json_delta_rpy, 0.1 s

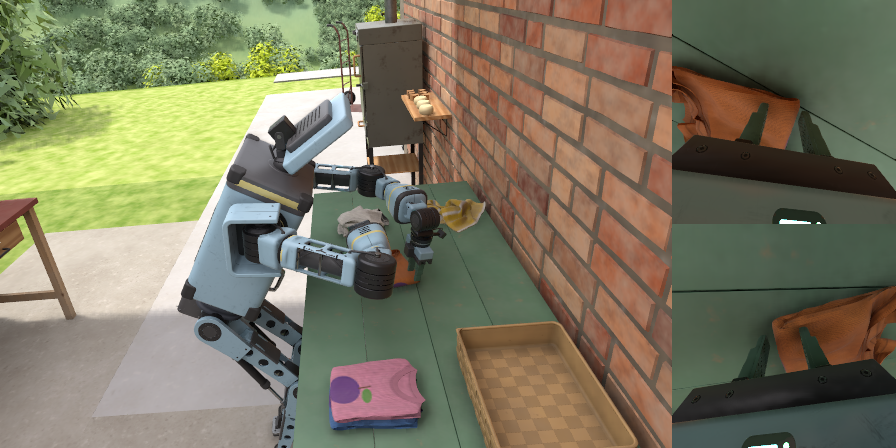R 382 -76 817, 18 18 -97, -24 96 13, 43. L 510 -40 819, -16 10 -98, 24 -96 -14, 43. Base. Camera 308 -1426 1717, -3 89 -45, 100 -2 -9

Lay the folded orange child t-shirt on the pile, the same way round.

{"right": {"position": {"x": 0.1, "y": 1.2, "z": -2.8}}, "left": {"position": {"x": -0.4, "y": 0.4, "z": -3.4}}}
